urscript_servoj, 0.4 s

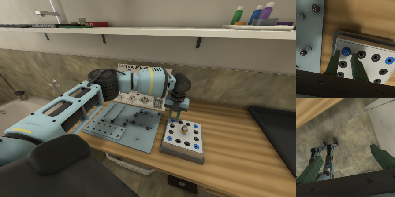R joints 30 115 17 123 -55 96 -143, 315 -387 316, 0 0 -100, 0 -100 0, 110. L joints 114 24 -97 76 94 -85 64, 580 140 101, 0 0 -100, 22 -98 0, 26. Torso joints 449. Base. Head 32 36. Camera 163 46 519, 69 43 -59, 53 -85 0
servoj([0.5153, 2.0053, 0.2963, 2.1518, -0.9662, 1.6730, -2.4945]) # right
rq_move(0) # right
servoj([1.9916, 0.4219, -1.6969, 1.3211, 1.6422, -1.4753, 1.1149]) # left
rq_move(194) # left
set_torso([0.449])
set_base([0.000, 0.000, 0.0000])
set_head([0.5593, 0.6273])

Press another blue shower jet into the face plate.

servoj([0.5144, 2.0050, 0.2959, 2.1522, -0.9668, 1.6724, -2.4943]) # right
servoj([2.0193, 0.5531, -1.7223, 1.3228, 1.6640, -1.4765, 0.9919]) # left
set_base([0.000, 0.000, 0.0001])
